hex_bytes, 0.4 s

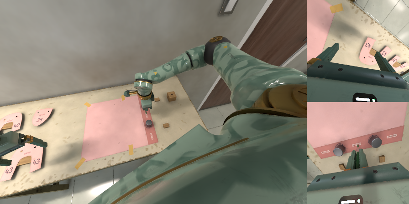R -43 519 329, -1 100 2, -24 -2 97, 10. L -505 460 79, 0 100 0, -84 0 -55, 110. Base. Head -33 54. Camera 599, 0 81 58, 100 0 0

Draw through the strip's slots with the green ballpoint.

7F77567FF800800800FFE800800800800800800000800800800800800
